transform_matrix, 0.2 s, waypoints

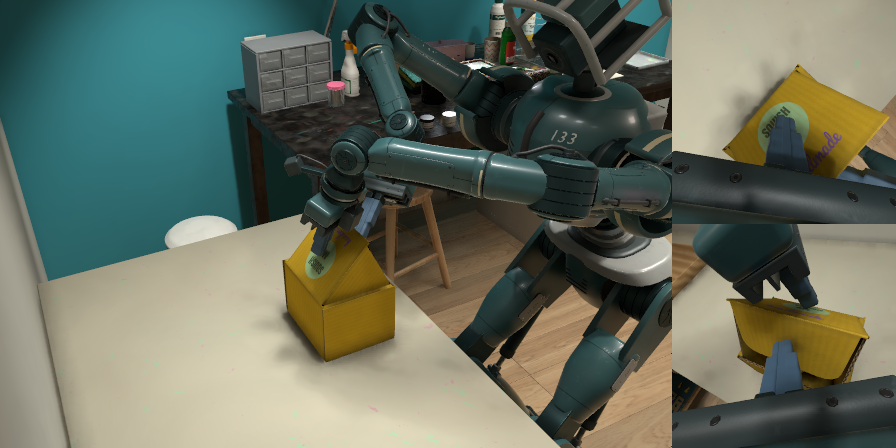R 494 -10 177, 68 42 -60, 54 -84 1, 0. L 577 -5 175, 18 -32 -93, -87 -49 0, 0. Base. Camera 980 909 794, -37 -78 -50, -89 45 -3
right matrix: 0.503 0.538 0.676 0.494 0.334 -0.843 0.422 -0.010 0.797 0.013 -0.603 0.177; gripper: 0.000
left matrix: 0.454 -0.873 0.179 0.577 -0.813 -0.488 -0.317 -0.005 0.364 -0.002 -0.932 0.175; gripper: 0.000
base: 0.000 0.000 0.000

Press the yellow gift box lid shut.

right matrix: 0.501 0.541 0.676 0.488 0.341 -0.841 0.420 -0.012 0.796 0.020 -0.605 0.142
left matrix: 0.463 -0.869 0.175 0.561 -0.810 -0.495 -0.314 -0.003 0.359 0.003 -0.933 0.160
base: 0.000 0.000 -0.001
